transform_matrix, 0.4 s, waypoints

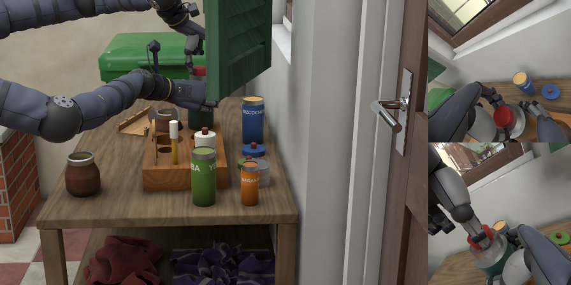R 657 241 881, 23 87 -44, 97 -26 0, 64, tips 15 7 124, 21 86 125, 4 86 126, -12 85 121, -27 82 109. L 658 242 955, -1 0 -100, -78 -62 0, 39, tips 15 -18 125, 24 -71 126, 7 -72 125, -10 -41 66, -21 -40 59. Base. Camera 660 -1322 1321, 2 94 -35, 100 -3 -1
right matrix: 0.114 0.966 0.230 0.657 0.425 -0.257 0.868 0.241 0.898 -0.001 -0.440 0.881; gripper: 0.064; thumb: 0.015 0.007 0.124; index: 0.021 0.086 0.125; middle: 0.004 0.086 0.126; ring: -0.012 0.085 0.121; little: -0.027 0.082 0.109
left matrix: 0.624 -0.781 -0.006 0.658 -0.781 -0.624 0.002 0.242 -0.005 0.003 -1.000 0.955; gripper: 0.039; thumb: 0.015 -0.018 0.125; index: 0.024 -0.071 0.126; middle: 0.007 -0.072 0.125; ring: -0.010 -0.041 0.066; little: -0.021 -0.040 0.059
base: 0.000 0.000 0.000

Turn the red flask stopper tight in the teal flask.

right matrix: 0.117 0.966 0.230 0.657 0.425 -0.258 0.868 0.240 0.898 -0.004 -0.440 0.880; gripper: 0.049; thumb: 0.015 0.037 0.120; index: 0.020 0.070 0.124; middle: 0.005 0.077 0.124; ring: -0.012 0.081 0.121
left matrix: 0.624 -0.781 -0.006 0.658 -0.781 -0.624 0.002 0.243 -0.005 0.003 -1.000 0.955; gripper: 0.021; thumb: 0.017 -0.039 0.120; index: 0.023 -0.060 0.123; middle: 0.006 -0.063 0.123; ring: -0.010 -0.041 0.063; little: -0.021 -0.040 0.057
